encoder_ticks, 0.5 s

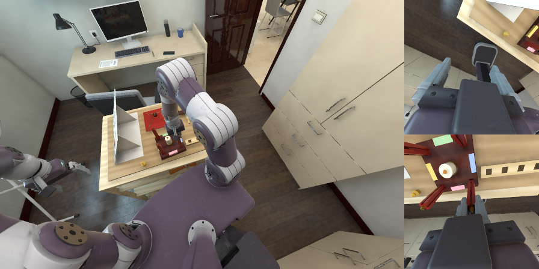R joints -3 24 35 102 1 18 16, 400 -169 201, 0 0 -100, -23 -97 0, 19. L joints 17 11 15 110 0 44 -17, 392 291 365, 0 0 -100, 0 -100 0, 94. Torso joints 903. Base. Head -38 60. Camera -5 -41 912, 39 -31 -87, -61 -79 0
2013,2324,2451,3206,2058,2257,2228,19,2243,2174,2218,3298,2046,2548,1852,94,903,0,0,2048,1617,2730

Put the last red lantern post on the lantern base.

2013,2339,2455,3196,2057,2249,2229,9,2243,2175,2218,3298,2046,2548,1852,94,903,0,0,2048,1618,2730
